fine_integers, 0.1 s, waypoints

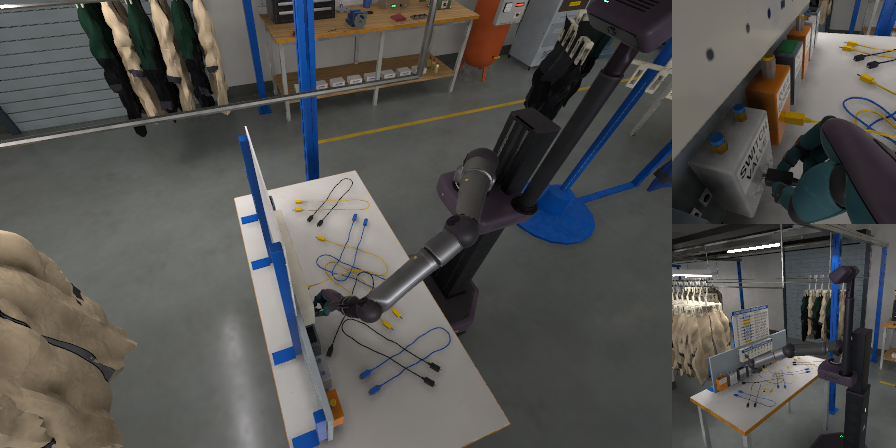R 751 203 56, 60 -2 -80, -3 -100 0, 0, tips 13 39 122, 15 62 125, 6 45 63, -11 43 56, -22 42 51. Base. Camera 863 679 1087, -23 -61 -76, -94 34 1
75125,20325,5610,29680,-425,9935,0,1257,3853,12244,1532,6217,12503,632,4456,6256,-1063,4261,5643,-2236,4155,5079,0,0,0

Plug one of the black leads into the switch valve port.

76058,20776,5596,29702,-326,10017,16,2374,7412,10157,2454,2049,10043,627,4458,6248,-1063,4361,5543,-2149,4173,5161,-52,-8,1
